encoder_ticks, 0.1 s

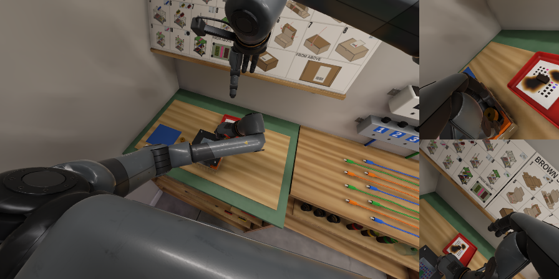R joints 96 44 -62 101 -111 94 -106, 503 49 453, 0 0 -100, 100 0 0, 96, tips 17 -13 122, 29 106 123, 6 107 125, -18 107 121. L joints 38 12 -58 80 10 -113 127, 544 60 101, 0 0 -100, -33 -94 0, 26, tips 17 -25 123, 25 -68 125, 6 -68 124, -13 -40 66. Torso joints 768. Base. Head 16 56. Camera 119 19 711, 54 15 -83, 28 -96 0
3137,2545,1346,3192,785,3113,847,96,17,-13,122,29,106,123,6,107,125,-18,107,121,2481,2182,1385,2959,2157,757,3497,26,17,-25,123,25,-68,125,6,-68,124,-13,-40,66,768,0,0,2048,2230,2685

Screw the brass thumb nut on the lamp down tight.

3137,2543,1346,3191,785,3114,847,96,17,-13,122,29,106,124,6,107,125,-18,107,121,2478,2189,1384,2968,2156,760,3489,3,19,-53,114,24,-55,120,6,-56,119,-13,-41,64,768,0,0,2048,2230,2685
